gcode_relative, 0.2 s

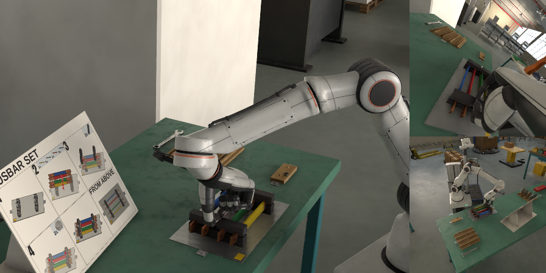R 417 351 913, 2 -6 -100, 16 -98 6, 0, tips 23 51 154, 26 80 156, 9 62 99, -14 58 88, -31 56 80. Base. Camera -545 1387 1772, 64 -65 -41, -70 -72 4

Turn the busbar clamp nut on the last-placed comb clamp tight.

G91 G1 X-0.3 Y0.9 Z-0.1 A0.1 B0.4 C-14.0 S0.0
